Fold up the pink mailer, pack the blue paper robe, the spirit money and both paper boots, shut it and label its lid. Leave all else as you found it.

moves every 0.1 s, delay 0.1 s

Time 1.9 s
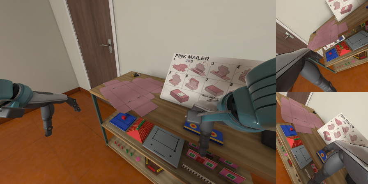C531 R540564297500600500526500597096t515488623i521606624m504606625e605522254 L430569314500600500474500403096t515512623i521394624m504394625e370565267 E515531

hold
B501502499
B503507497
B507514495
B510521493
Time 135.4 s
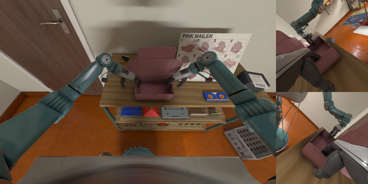C556 R554624343491600500400491501049t515515624i521579625m504579625e598581278 L486624343509600499400509501083t515502624i521404625m504404625e420585288 E500556

R514458485500500507500t500484500i500515500m500515500 L494458485500499494500t500495500i500505500m500505500
R523464481500501508500t500486500i500513500m500514500 L488463480499498492500t500496500m500501500
R530476484499507506500t500491500i500508500 L479475481498494493500t500486500i500509500m500505500
R532487489498513503500 L470486485497489496500t500497500i500502500m500501500
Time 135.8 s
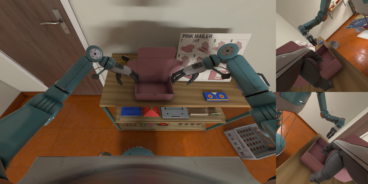C556 R561608337482598501402482502082t515498624i521596625m504596625e606577273 L482608337519598500402519498071t515495624i521410625m504409625e411584286 E500556

R531495493498516500500e524492474 L465495488496485498500t500502500m500502500
R531499496498518498500 L463500490496483500500
R532500497498519498500 L462502491496482500500
R532500497498520498500 L462501491495482500500i500499500
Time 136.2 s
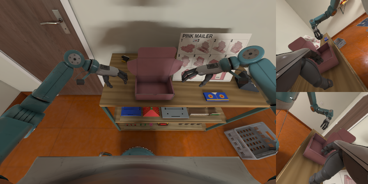C556 R576605334483598503406483530087t515496624i521598625m504598625e618573260 L466606332521598500406520471068t515494625i521412625m504411625e394585272 E500556

R532500497498520498500 L462501490495482500500
R532501497498519498500 L462502491496482500500
R531501497498519498500 L462502491496482501500
R531500498498520498500 L462501491496483501500
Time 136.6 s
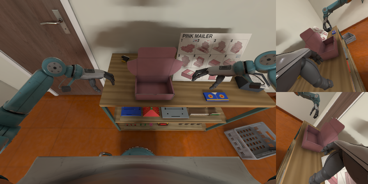C556 R590605333487599504419487557087t515496624i521598625m504598625e624568250 L449606328521598499417517446068t515495624i521411625m504411625e381582259 E500556

R531500498498519498500 L462501491496483500500
R531501497498519498500 L462501491496482500500
R530504497498519498500 L461502491496482500500
R528508497498520498500 L461502491496482500500
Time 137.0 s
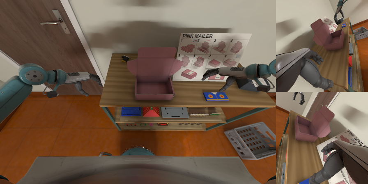C556 R603606332490599504438491578087t515496624i521598625m504598625e629561242 L433607324521598499435514426068t515495624i521411625m504411625e372574246 E500556

R525513498498520497500e507480488 L462501491495482500500
R522517498498519497500 L462501491495482501500
R520522498498519498500 L462501491496482501500
R519525498498519498500 L463501491496483501500e493481477
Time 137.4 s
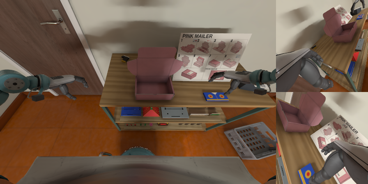C556 R612612331494600503459495591087t515496624i521598625m504598625e631555238 L418607320521598499454509412068t515495624i521411625m504411625e366564237 E500556

R518526499498519497500 L463501491496483500500e500500475
R518526499498520497500 L462502491496482500500
R518526499498520498500 L461502490495482501500
R517524498498518498500 L463502490495483501500
